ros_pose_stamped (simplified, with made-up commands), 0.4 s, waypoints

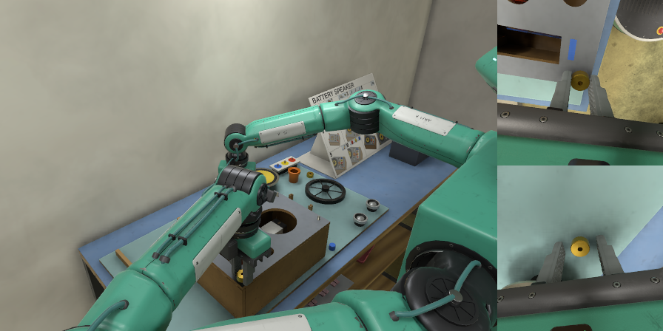R 735 -26 23, 0 0 -100, 77 64 -1, 43. L 403 262 147, 0 0 -100, -100 1 0, 23. Base. Camera 15 618 716, 62 -59 -51, -69 -72 0
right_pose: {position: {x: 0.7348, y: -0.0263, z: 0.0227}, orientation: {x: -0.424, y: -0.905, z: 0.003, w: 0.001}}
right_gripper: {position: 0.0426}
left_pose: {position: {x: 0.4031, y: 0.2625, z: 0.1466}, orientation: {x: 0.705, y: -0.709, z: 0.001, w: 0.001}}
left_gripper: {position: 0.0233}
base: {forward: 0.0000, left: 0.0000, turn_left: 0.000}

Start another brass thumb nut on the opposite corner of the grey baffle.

right_pose: {position: {x: 0.7347, y: -0.0268, z: 0.0239}, orientation: {x: -0.424, y: -0.905, z: -0.002, w: -0.001}}
right_gripper: {position: 0.0000}
left_pose: {position: {x: 0.4031, y: 0.2624, z: 0.1459}, orientation: {x: 0.704, y: -0.710, z: 0.002, w: 0.000}}
left_gripper: {position: 0.0000}
base: {forward: 0.0000, left: 0.0001, turn_left: 0.000}
